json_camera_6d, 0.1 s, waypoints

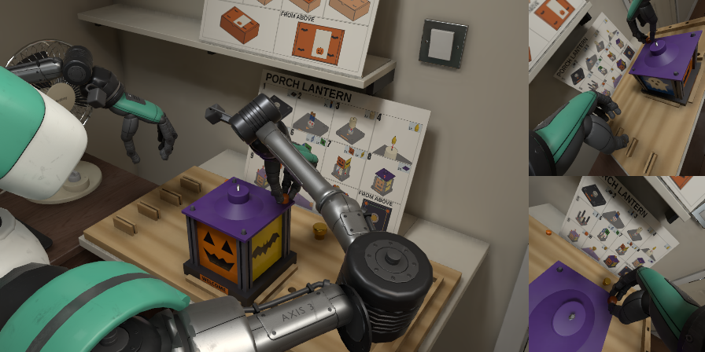R 37 33 977, 0 86 52, 60 -41 68, 10, tips 15 34 124, 23 59 125, 6 58 125, -10 43 56, -22 42 51. L -229 -43 1060, 0 85 52, -94 18 -30, 41, tips 15 -19 124, 21 -75 126, 4 -75 125, -13 -75 122, -27 -77 109. Base. Camera 1556, 0 -86 -52
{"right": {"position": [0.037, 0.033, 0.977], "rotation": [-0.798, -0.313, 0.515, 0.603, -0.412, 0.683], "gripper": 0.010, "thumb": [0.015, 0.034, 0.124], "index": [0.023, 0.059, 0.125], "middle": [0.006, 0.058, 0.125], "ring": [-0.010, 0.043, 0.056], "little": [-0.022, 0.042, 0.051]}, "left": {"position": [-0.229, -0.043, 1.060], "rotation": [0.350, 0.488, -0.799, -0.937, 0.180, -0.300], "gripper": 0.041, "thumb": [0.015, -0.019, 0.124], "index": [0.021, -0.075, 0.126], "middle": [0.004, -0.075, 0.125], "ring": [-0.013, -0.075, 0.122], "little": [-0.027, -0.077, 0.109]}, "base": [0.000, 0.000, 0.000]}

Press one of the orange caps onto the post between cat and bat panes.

{"right": {"position": [0.037, 0.034, 0.978], "rotation": [-0.798, -0.312, 0.515, 0.602, -0.410, 0.685], "gripper": 0.000, "thumb": [0.015, 0.034, 0.123], "index": [0.024, 0.059, 0.125], "middle": [0.006, 0.058, 0.125], "ring": [-0.010, 0.044, 0.056], "little": [-0.022, 0.042, 0.051]}, "left": {"position": [-0.229, -0.043, 1.060], "rotation": [0.346, 0.485, -0.803, -0.938, 0.183, -0.294], "gripper": 0.041, "thumb": [0.015, -0.019, 0.125], "index": [0.021, -0.075, 0.126], "middle": [0.004, -0.074, 0.126], "ring": [-0.013, -0.075, 0.122], "little": [-0.027, -0.077, 0.109]}, "base": [0.000, 0.000, -0.001]}
